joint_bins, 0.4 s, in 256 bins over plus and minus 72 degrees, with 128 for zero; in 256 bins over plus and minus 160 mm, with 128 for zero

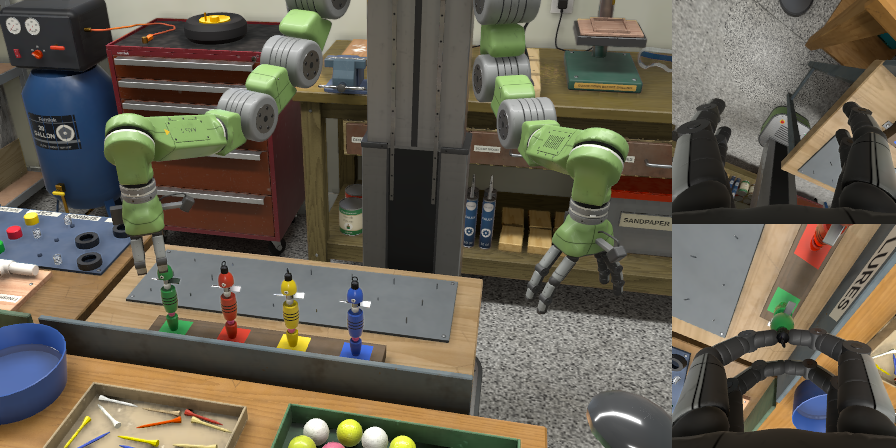R joints 19 41 14 52 129 136 80, 628 -382 167, 0 0 -100, 86 51 0, 6, tips 19 -12 130, 18 10 131, -18 5 129, -18 -5 129. L joints 20 5 60 43 127 139 -131, 538 365 162, 0 1 -100, 53 -85 -1, 126, tips 18 74 147, 18 -74 147, -18 -74 147, -18 74 147. Torso joints 829. Base. Camera 1589 222 871, -84 -22 -50, -24 97 -2

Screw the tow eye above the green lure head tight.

127 130 129 123 130 125 108 23 128 122 129 128 136 131 128 135 130 128 122 130 128 129 128 128 128 128 128 255 128 128 128 128 128 128 128 128 128 128 128 128 128 128 128 128
